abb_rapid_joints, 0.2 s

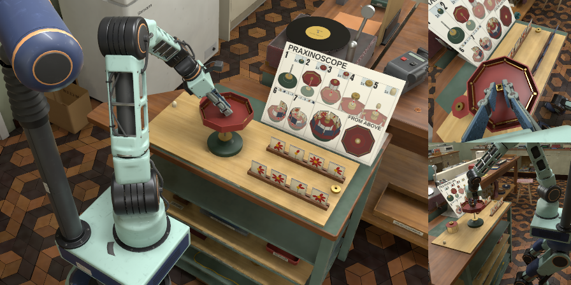R joints -39 20 -19 114 -40 40 -83, 533 50 982, 38 -41 -83, -72 -70 1, 17. Torso joints 327. Base. Camera -506 -549 1996, 61 38 -70, 53 -85 0
MoveAbsJ [-38.7,20.2,-19.1,114.3,-40.3,40.3,-82.8], vmax, fine, tool0;
g_MoveTo 17.4;
Set_torso [327.2];
Set_base [0.0,0.0,0.0];

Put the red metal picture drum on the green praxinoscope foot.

MoveAbsJ [-40.3,22.2,-20.9,114.9,-40.5,37.9,-81.3], vmax, fine, tool0;
g_MoveTo 0.0;
Set_torso [328.1];
Set_base [-0.1,0.1,0.0];
